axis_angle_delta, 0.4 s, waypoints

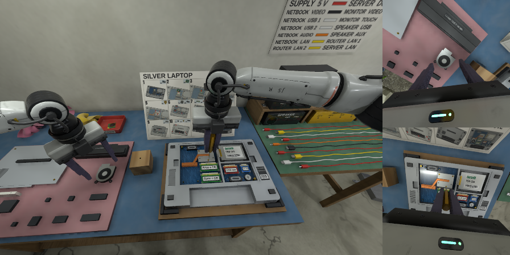R 450 -68 935, 0 0 -100, 4 -100 0, 17. L 404 318 889, 0 0 -100, 75 -67 0, 82. Base. Head 0 45. Camera 151 0 1336, 71 0 -71, 0 -100 0

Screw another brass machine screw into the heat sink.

right position: -0.1 0.0 -0.2; rotation: 0.00 0.00 1.00 53.1; gripper: 0.0
left position: 0.0 0.0 0.0
base: 0.0 0.0 0.0
